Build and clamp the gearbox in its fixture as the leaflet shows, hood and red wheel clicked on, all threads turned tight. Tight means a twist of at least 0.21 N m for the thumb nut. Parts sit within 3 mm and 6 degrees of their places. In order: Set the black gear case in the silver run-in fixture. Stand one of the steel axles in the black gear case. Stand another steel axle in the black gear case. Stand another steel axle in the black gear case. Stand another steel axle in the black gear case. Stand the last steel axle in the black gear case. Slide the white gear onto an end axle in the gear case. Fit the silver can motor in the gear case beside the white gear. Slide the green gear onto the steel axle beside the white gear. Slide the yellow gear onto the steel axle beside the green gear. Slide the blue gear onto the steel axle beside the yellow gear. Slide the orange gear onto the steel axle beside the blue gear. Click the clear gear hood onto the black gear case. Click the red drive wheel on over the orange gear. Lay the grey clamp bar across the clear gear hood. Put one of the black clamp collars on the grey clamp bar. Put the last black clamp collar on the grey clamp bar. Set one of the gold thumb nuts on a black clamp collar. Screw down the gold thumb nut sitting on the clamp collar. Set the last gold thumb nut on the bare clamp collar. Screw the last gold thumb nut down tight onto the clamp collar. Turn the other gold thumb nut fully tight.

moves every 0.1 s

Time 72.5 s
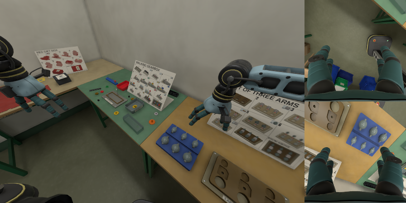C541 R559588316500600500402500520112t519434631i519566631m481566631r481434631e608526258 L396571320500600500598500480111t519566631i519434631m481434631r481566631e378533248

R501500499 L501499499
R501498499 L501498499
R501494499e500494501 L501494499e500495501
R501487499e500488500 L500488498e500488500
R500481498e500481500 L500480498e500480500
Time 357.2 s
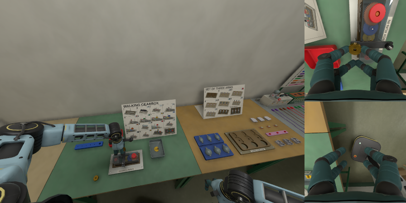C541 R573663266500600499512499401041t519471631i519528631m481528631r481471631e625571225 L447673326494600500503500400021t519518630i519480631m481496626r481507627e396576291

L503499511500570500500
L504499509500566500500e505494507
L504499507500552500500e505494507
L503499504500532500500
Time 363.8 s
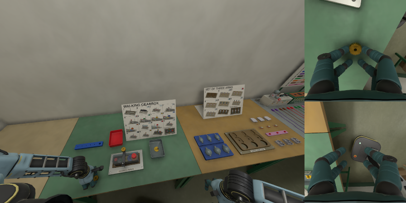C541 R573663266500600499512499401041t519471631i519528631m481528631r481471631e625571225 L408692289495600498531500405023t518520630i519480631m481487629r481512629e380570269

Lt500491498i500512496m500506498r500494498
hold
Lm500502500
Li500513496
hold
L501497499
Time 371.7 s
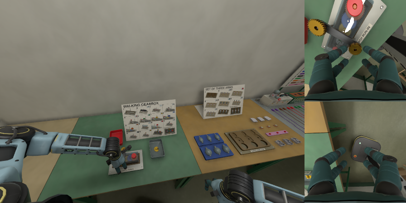C541 R573663266500600499512499401041t519471631i519528631m481528631r481471631e625571225 L451672302496600497571501430035t518526631i519474631m481475631r481525631e392575286

L510500495500422500500
L511500497501422500500
L511500499501422500500
L511500501501423500500e501507497
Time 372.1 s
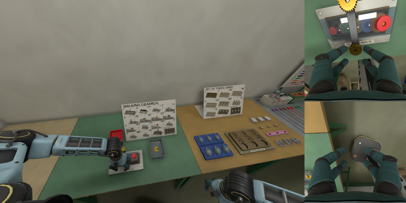C541 R573663266500600499512499401041t519471631i519528631m481528631r481471631e625571225 L455672301500600495600501510035t518526631i519474631m481475631r481525631e391578284

L510499504500423500500e501506498
L509499506500422500500e501506498
L507499508500422500500e501507497
L505500509501422500500e500507495
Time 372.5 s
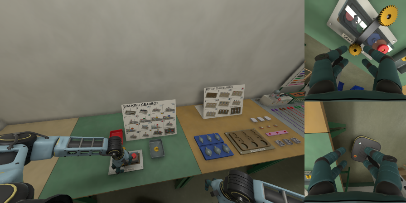C541 R572663266500600499512499401041t519471631i519528631m481528631r481471631e625571225 L458672303503600497556501583035t518526631i519474631m481475631r481525631e392581283

L502500510501422500500e500507495
L500500511501422500500e499507494
L497499511501422500500t500494500i500506500m500505500r500495500e499506494
L495499510501422500500i500510500e499506494
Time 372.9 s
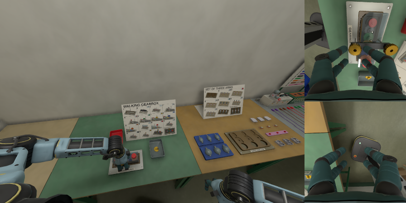C541 R572664266500600499512499401041t519471631i519528631m481528631r481471631e625571225 L458672306504600501472500596032t518524632i519475631m481475631r481524631e392583282

L493499508501423500500t500494500i500505500m500505500r500495500e498505494
L492500507501427500500t500494500i500499500m500505500r500495500
L492500505501434500500t500499500m500505500r500495500
L493500503500453500500t500494498i500511497m500508498r500492498
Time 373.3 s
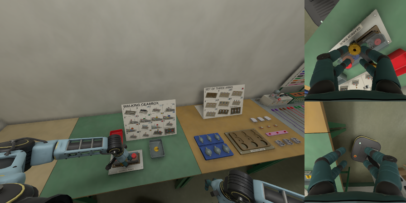C541 R573663266500600499512499401041t519471631i519528631m481528631r481471631e625571225 L456671309502600505415499552025t518519632i519477632m481481631r481519631e391585280

L497500500500476500500t500483492i500529488m500523489r500477489
L501499499500507500500t500474487i500540479m500533480r500467480
L505499497500534500500t500477489i500536481m500524485r500476485
L507499495500554500500t500479491i500533484m500516491r500484491
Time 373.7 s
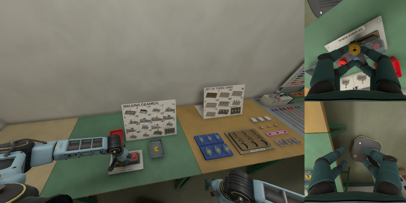C541 R573663266500600499512499401041t519471631i519528631m481528631r481471631e625571225 L456672309501600505408499538021t518517631i519480631m481495626r481505626e391585279

L508499493500565500500t500481491i500531485m500513492r500486492
L507499490500571500500t500482492i500530486m500512493r500488493e502493507
L505499489500573500500t500483493i500529487m500511494r500488494e502492508
L503499488500574500500i500528487r500489494
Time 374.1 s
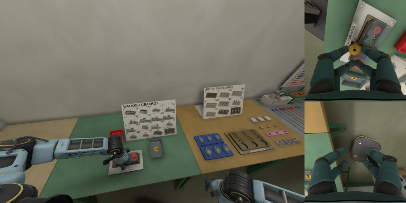C541 R572664266500600499512499401041t519471631i519528631m481528631r481471631e625571225 L458672307504600502459499591022t518518631i519480631m481494626r481505626e392584281

L500499487499573500500
L498499487499573500500
L496499488499573500500
L493499489500574500500
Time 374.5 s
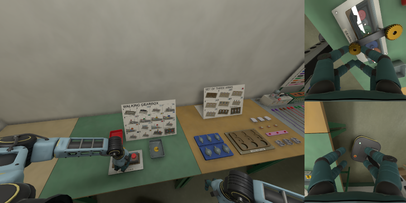C541 R572664266500600499512499401041t519471631i519528631m481528631r481471631e625571225 L458672304504600499530500595022t518518631i519480631m481494626r481505626e391582282

L491499490500574500500e500491505
L489499492500573500500e500490506
L488499494500573500500
L487499497499573500500
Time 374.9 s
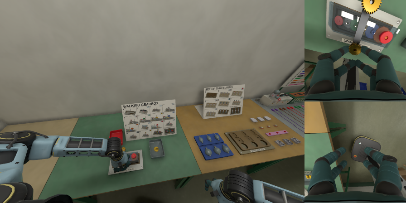C541 R572664266500600499512499401041t519471631i519528631m481528631r481471631e625571225 L456672301502600495594500533022t518518631i519480631m481494626r481505626e391579284

L487499499500573500500
L487499502500573501500
L488499504500573501500
L489499506500574501500
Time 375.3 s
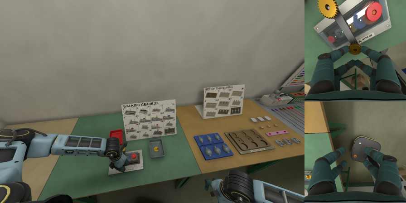C541 R572663266500600499512499401041t519471631i519528631m481528631r481471631e625571225 L452672301497600495588500453022t518518631i519480631m481494626r481505626e391577285

L490499508500574500500e502491506
L492499510500573500500t500481492i500529486m500512493r500488493e502490507
L495499511500573500500
L497499511500573500500
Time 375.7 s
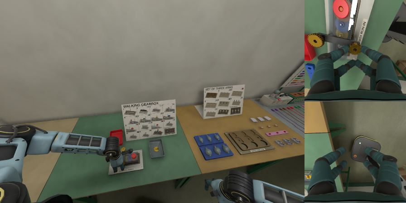C541 R572664266500600499512499401041t519471631i519528631m481528631r481471631e625571225 L450672303495600498535500406022t518518631i519480631m481494626r481505626e392574287

L499499511500573500500
L502499511500574500500
L504499510500573500500
L506499508500569500500e508492511
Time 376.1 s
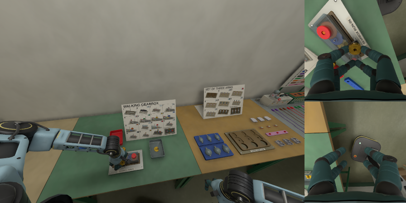C541 R572664266500600499512499401041t519471631i519528631m481528631r481471631e625571225 L450672307495600502455500411022t518518631i519480631m481494626r481505626e393572289

L506499506500561500500
L505499504500543500500
hold
hold
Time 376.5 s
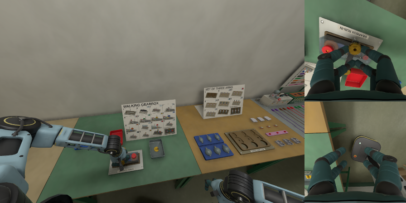C541 R572664266500600499512499401041t519471631i519528631m481528631r481471631e625571225 L452672309497600505410500457022t518518631i519480631m481494626r481505626e395570292

hold
hold
hold
L500499500500501500500t500490497i500515495m500506497r500494497
L499499499500499500500t500499500i500499500m500501500r500501500
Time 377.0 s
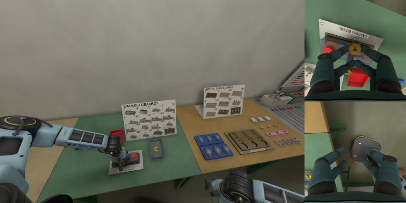C541 R573664266500600499512499401041t519471631i519528631m481528631r481471631e625571225 L452672309498600505409500459022t518518631i519480631m481494626r481506626e395570292

L497499498500483500500t500502500i500498500m500498500r500502500
L495499496500463500500t500504500i500496500m500496500r500504500
L494500494500445500500t500507500i500494500m500489502r500511502
L493500491500435500500t500507500m500487503r500513503
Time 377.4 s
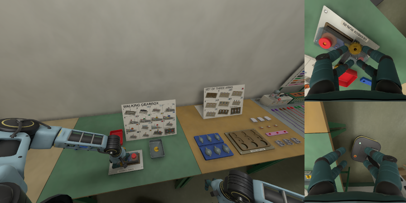C541 R572664266500600499512499401041t519471631i519528631m481528631r481471631e625571225 L451672308496600503433500426034t518525631i519474631m481487627r481513628e394571290

L494500489501430500500t500503500i500499500m500487504r500513504
L496500488501428500500m500491503r500509503
L498500488501427500500t500499500m500494502
L500500488500427500500m500496501r500503501e497505495
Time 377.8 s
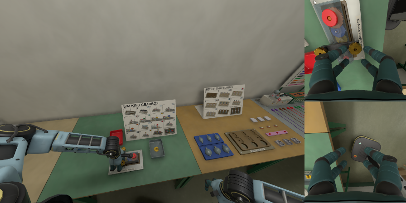C541 R573664266500600499512499401041t519471631i519528631m481528631r481471631e625571225 L450672305494600500507500400036t518526631i519474631m481477631r481524631e392574287

L503499489500427500500r500502500
L505499490500427500500
L507499491500427500500
L508500492501427500500r500501500
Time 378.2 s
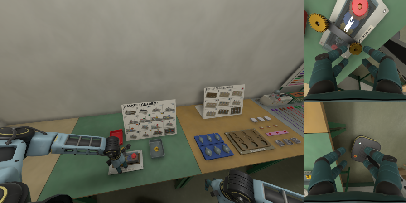C541 R573663266500600499512499401041t519471631i519528631m481528631r481471631e625571225 L451672302496600496578500437035t518526631i519474631m481475631r481525631e391575286

L510500494501427500500
L511500496501427500500
L511500498500426500500e501506498
L511500501500426500500
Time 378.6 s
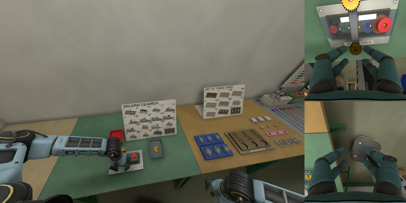C541 R573663266500600499512499401041t519471631i519528631m481528631r481471631e625571225 L455672301500600495599501515035t518526631i519474631m481475631r481525631e391578284

L510500503500427500500
L509499505501427500500
L507499506501427500500
L506499508501427500500
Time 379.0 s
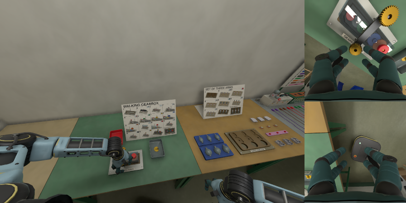C541 R572663266500600499512499401041t519471631i519528631m481528631r481471631e625571225 L458672302504600497556500583035t518526631i519474631m481475631r481525631e392581283

L504500509500427500500
L502500510500427500500e501505497
L499500511500427500500e500504497
L497499511501427500500t500494500i500505500m500505500r500494500e500504496
